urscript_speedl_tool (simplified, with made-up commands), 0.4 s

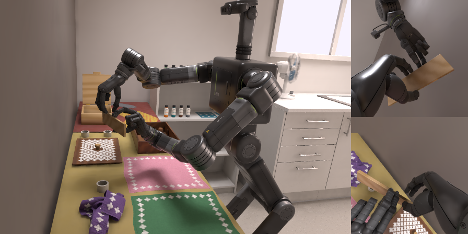R -238 304 1082, 0 100 0, -81 0 -59, 20, tips 15 29 124, 24 65 125, 6 63 125, -10 41 66, -21 39 60. L -205 346 1056, -80 0 -59, 0 100 1, 47, tips 15 -14 124, 24 -76 126, 7 -76 126, -10 -41 62, -21 -40 55. Base. Camera 587, 2 28 96, 100 -7 0

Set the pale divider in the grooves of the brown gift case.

right: speedl(in_tool([-0.001, 0.002, 0.056, 0.00, -0.02, 0.00]), a=5)
right: rq_move(233)
right: set_thumb([0.000, 0.009, 0.000])
right: set_index([0.000, -0.014, 0.000])
right: set_middle([0.000, -0.015, 0.000])
right: set_ring([0.000, 0.000, 0.000])
right: set_little([0.000, 0.000, 0.000])
left: speedl(in_tool([0.000, 0.000, 0.000, 0.00, 0.00, 0.00]), a=5)
left: rq_move(169)
left: set_thumb([0.000, 0.000, 0.000])
left: set_index([0.000, 0.000, 0.000])
left: set_middle([0.000, 0.000, 0.000])
left: set_ring([0.000, 0.000, 0.000])
left: set_little([0.000, 0.000, 0.000])
set_base([0.000, 0.000, 0.000])
